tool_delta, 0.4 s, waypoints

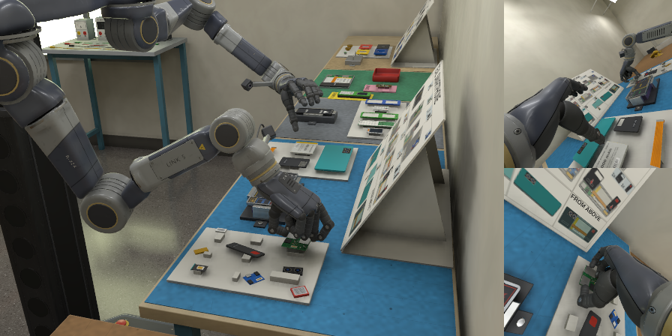R 66 505 811, 0 100 0, 93 0 -37, 25, tips 16 19 107, 17 74 108, 6 44 69, -9 40 61, -21 40 56. L 107 411 1250, 22 64 -74, -19 77 61, 96, tips 15 12 123, 21 -106 124, 4 -106 125, -13 -107 122, -28 -104 102. Base. Camera 528, -2 40 91, 100 4 0

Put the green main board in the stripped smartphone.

R500501495500500500485t500503499i501495499m500501495r499501497l500500497 L500500500 B500500500
